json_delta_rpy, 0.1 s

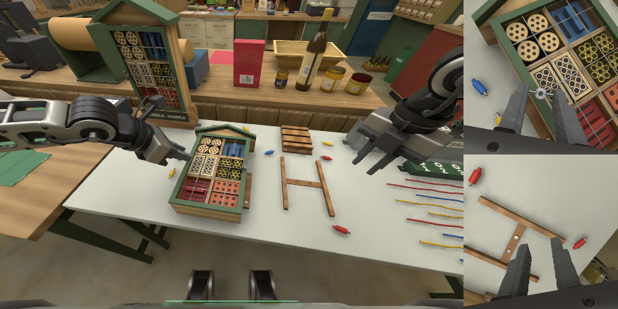R 343 -319 153, 0 0 -100, -84 -54 0, 25. L 411 136 118, 37 -45 -82, -78 -63 -1, 29. Base. Head 0 49. Camera 118 0 444, 66 0 -75, 0 -100 0

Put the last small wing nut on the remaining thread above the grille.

{"left": {"position": {"x": -0.6, "y": 0.0, "z": -2.4}, "grip": 0.18}}
